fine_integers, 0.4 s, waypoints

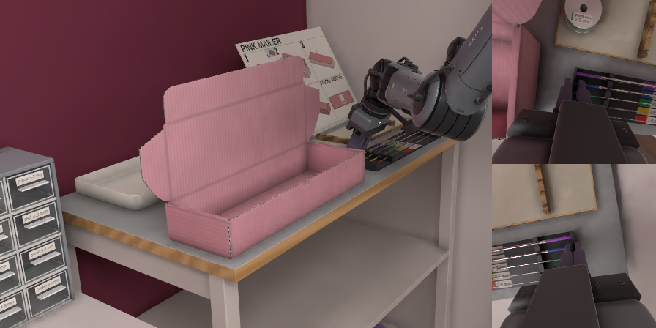R 517 -521 28, 43 -4 -90, -8 -100 0, 6. L 546 -137 30, 44 -4 -90, -8 -100 0, 14. Base. Camera -98 1099 464, 58 -75 -31, -80 -60 -5
51674,-52104,2849,30422,-1203,6923,598,54645,-13708,2969,30381,-1172,7006,1412,0,0,0

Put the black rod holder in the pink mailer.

51664,-52138,3046,30401,-1207,6930,0,54654,-13651,3056,30379,-1180,7009,12,13,-4,2
